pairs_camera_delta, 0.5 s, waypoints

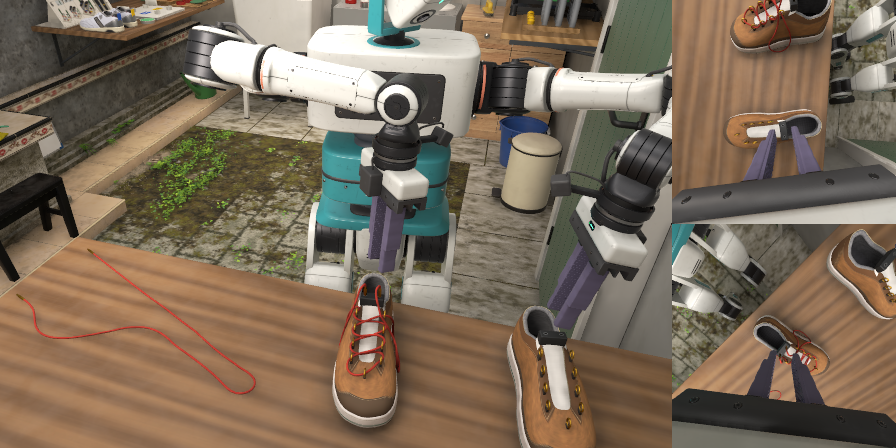R 73 54 847, -7 86 51, 37 49 -79, 28. L 338 131 791, -19 82 55, 9 -54 84, 28. Base. Camera 695, 1 -84 -54

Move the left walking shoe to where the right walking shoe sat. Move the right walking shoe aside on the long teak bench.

R: position x=-15 y=+14 z=+9 rotation rx=+5.2 ry=+37.9 rz=-12.3 | L: position x=+0 y=+0 z=+0 rotation rx=+0.1 ry=+0.7 rz=-0.3 | base forward=+0 left=+0 turn_left=+0.0
